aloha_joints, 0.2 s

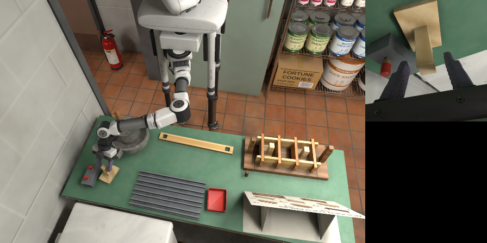R joints -19 98 95 91 -74 -71 -63, 835 -272 89, 45 -11 -89, 23 97 0, 54. Torso joints 668. Base. Camera 1321 320 1321, -55 -17 -82, -22 97 -6
[-0.326, 1.712, 1.662, 1.590, -1.284, -1.243, -1.105, 0.49, 0.668, 0.000, 0.000, 0.000]

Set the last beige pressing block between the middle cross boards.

[-0.323, 1.703, 1.666, 1.582, -1.274, -1.237, -1.102, 0.49, 0.668, 0.000, 0.000, 0.000]
